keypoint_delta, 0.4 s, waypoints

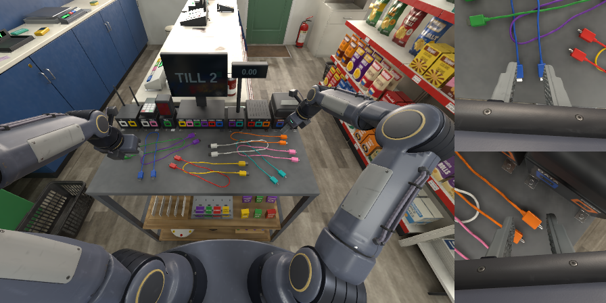R 270 562 575, -21 94 27, 79 0 62, 39. L -330 495 380, 0 94 34, 100 0 0, 32. Base. Head 0 52. Camera 1505, 0 79 62, 100 0 0

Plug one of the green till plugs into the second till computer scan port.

R501542500 L500500500 B500500500 E500499
